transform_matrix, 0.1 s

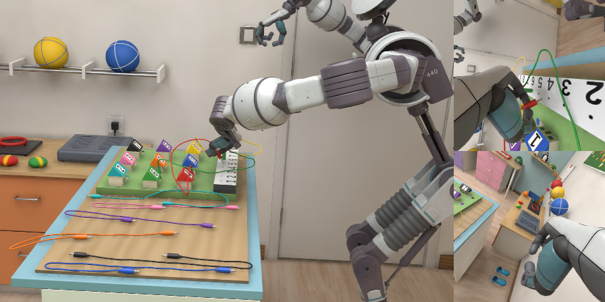R 523 -457 401, -1 1 -100, 100 0 -1, 8, tips 24 38 133, 27 78 136, 8 54 93. L 668 213 105, 55 -35 -76, 53 85 -1, 0, tips 24 -43 133, 27 -70 135, 9 -56 80. Base. Camera 457 2134 688, 8 -96 -28, -99 -10 5
right matrix: 0.000 1.000 -0.005 0.523 1.000 0.000 0.005 -0.457 0.005 -0.005 -1.000 0.401; gripper: 0.008; thumb: 0.024 0.038 0.133; index: 0.027 0.078 0.136; middle: 0.008 0.054 0.093
left matrix: -0.650 0.530 0.546 0.668 0.401 0.848 -0.346 0.213 -0.646 -0.006 -0.764 0.105; gripper: 0.000; thumb: 0.024 -0.043 0.133; index: 0.027 -0.070 0.135; middle: 0.009 -0.056 0.080
base: 0.000 0.000 0.000

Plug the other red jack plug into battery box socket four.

right thumb: 0.024 0.039 0.133; middle: 0.008 0.054 0.092
left matrix: -0.650 0.530 0.545 0.664 0.401 0.848 -0.345 0.218 -0.645 -0.006 -0.764 0.096; thumb: 0.025 -0.046 0.132; index: 0.027 -0.067 0.134
